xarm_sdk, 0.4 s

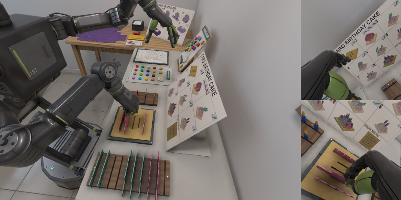R 498 -44 101, -21 2 -98, 97 11 -21, 0, tips 15 41 124, 24 52 125, 7 52 125, -10 43 56, -22 42 51. L 580 191 322, 0 0 -100, -100 0 0, 96, tips 15 12 123, 21 -106 124, 4 -106 125, -13 -107 122, -28 -104 102. Base. Camera 667 -439 591, -13 70 -70, 97 22 5
right.set_servo_cartesian([497.8, -44.0, 100.7, -167.9, -2.1, 95.7])
right.set_gripper_position(0)
right.move_thumb(15.1, 41.4, 123.8)
right.move_index(23.9, 52.0, 125.2)
right.move_middle(6.9, 52.5, 124.9)
right.move_ring(-10.0, 42.8, 55.7)
right.move_little(-22.1, 41.7, 51.0)
left.set_servo_cartesian([579.9, 190.6, 322.1, 179.9, 0.0, -90.0])
left.set_gripper_position(850)
left.move_thumb(15.0, 12.0, 123.1)
left.move_index(21.1, -105.6, 124.2)
left.move_middle(4.0, -106.2, 125.3)
left.move_ring(-12.6, -106.9, 121.5)
left.move_little(-28.2, -104.4, 102.2)
base.move(0.0, 0.0, 0.0)

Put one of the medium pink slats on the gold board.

right.set_servo_cartesian([497.5, -44.7, 96.9, -167.8, -1.4, 95.7])
right.move_thumb(16.9, 54.3, 118.9)
right.move_index(22.5, 46.7, 123.2)
right.move_middle(6.0, 46.1, 121.8)
right.move_ring(-10.1, 42.1, 56.2)
right.move_little(-21.8, 41.8, 51.2)
left.set_servo_cartesian([579.8, 190.6, 322.1, 179.8, 0.1, -90.0])
base.move(-0.2, 0.2, 0.0)
